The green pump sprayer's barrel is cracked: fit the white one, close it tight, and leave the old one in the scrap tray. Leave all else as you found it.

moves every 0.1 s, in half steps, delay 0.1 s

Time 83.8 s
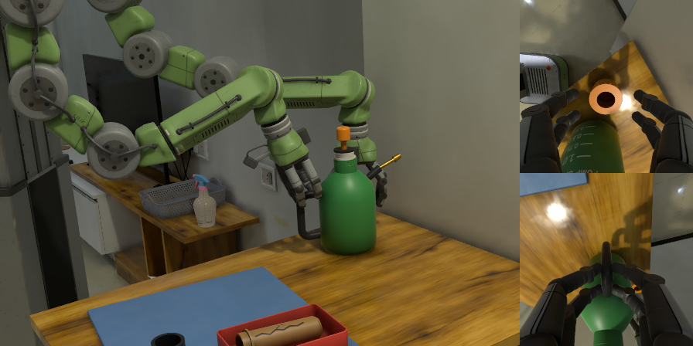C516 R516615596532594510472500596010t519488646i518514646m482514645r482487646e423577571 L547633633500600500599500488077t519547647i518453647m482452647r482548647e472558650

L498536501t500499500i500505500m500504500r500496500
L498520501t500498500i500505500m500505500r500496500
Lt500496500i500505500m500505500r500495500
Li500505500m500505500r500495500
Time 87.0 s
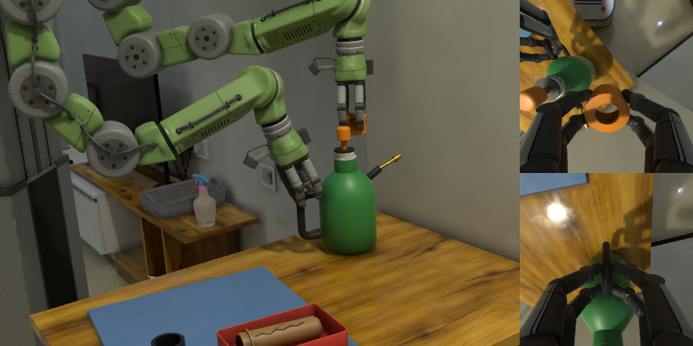C516 R516615596532594510472500596010t519488646i518514646m482514645r482487646e423577571 L545583627500600501511499599038t520528646i518473646m482473646r482529646e471533647

L490460472498390501500e506484486
Re502500499 L488470472500390500500e504484486
L489474470500390500500e504484484
L486482469500390500500e504492484
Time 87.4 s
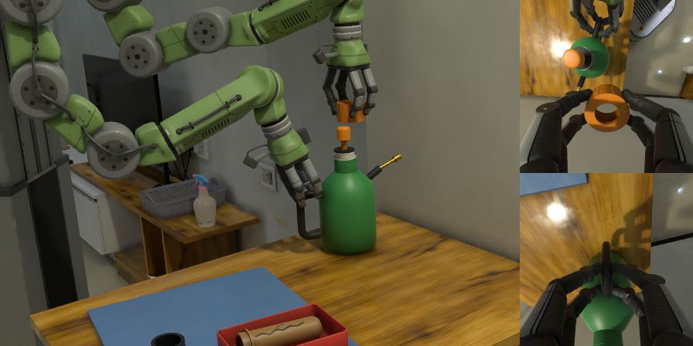C516 R516615596532594510472500596010t519488646i518514646m482514645r482487646e423577571 L543576621500600500438500578038t520528646i518473646m482473646r482529646e471530644

L486484469500392500500e504492484
Re502500499 L486486467500392500500e500490485
L486488467498390501500e502494485
L485494465498390501500e501498483
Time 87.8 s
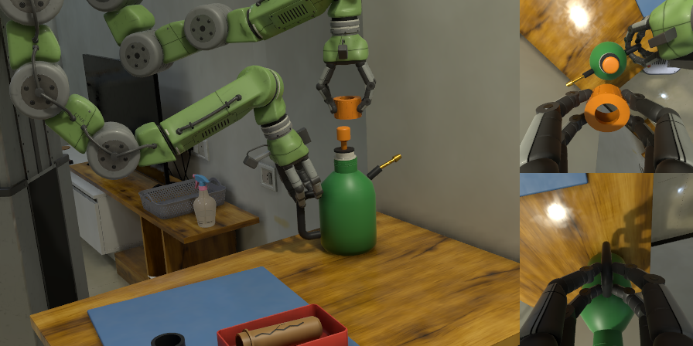C516 R516615596532594510472500596010t519488646i518514646m482514645r482487646e423577571 L541573615500600501401500513038t520528646i518473646m482473646r482529646e471528641

Rt500524487r499531483 L485498463500392500500e501498481
L487498462500396500500e501498481
L485498465499402498500e501502483
L488498472499422498500e500500487
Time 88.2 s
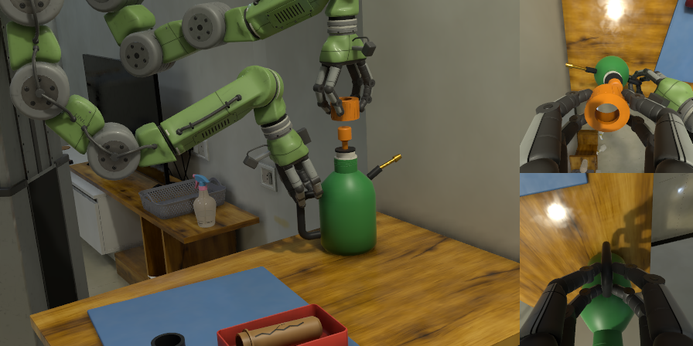C516 R516615596532594510472500596010t519488646i518514646m482514645r482487646e423577571 L539572607500600500419500441038t520528646i518473646m482473646r482529646e470527638

L490498482500446500500
L494498493500472500500
hold
hold
